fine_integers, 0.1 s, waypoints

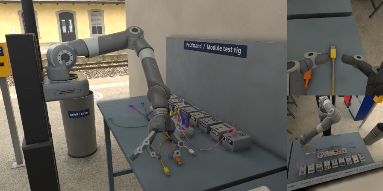R 377 -445 55, -21 -61 -76, -97 23 8, 28, tips 0 -27 158, 30 123 159, 0 24 160, -30 125 157. Base. Camera 11 -1163 554, 35 89 -28, 93 -38 -3
37735,-44491,5467,15759,-19440,4887,2806,0,-2707,15789,3034,12268,15887,0,2429,15966,-3034,12463,15684,0,0,0

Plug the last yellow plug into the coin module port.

37448,-45439,1770,15742,-19474,4917,2231,0,-2459,15739,3034,12418,15736,0,1974,15808,-3034,12358,15839,-6,0,-9
